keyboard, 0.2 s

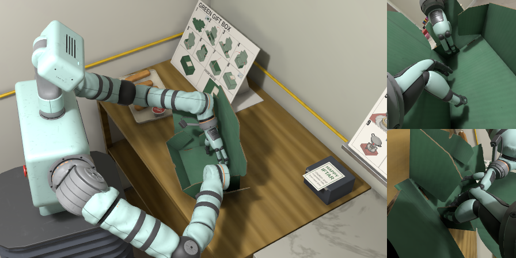R 78 1342 1142, 35 93 10, -22 -2 97, 0, tips 13 33 104, 17 43 105, 4 43 104. L 52 1338 1265, 0 100 -1, -58 1 82, 68, tips 13 -2 105, 18 -81 106, 3 -84 105. Base. Camera 1372, -1 69 73, 100 2 0

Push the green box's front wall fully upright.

R> a1 r1 L> a16 r40 s2 l1 x11 thumb 0 -1 0 index 0 6 0 middle 1 6 0
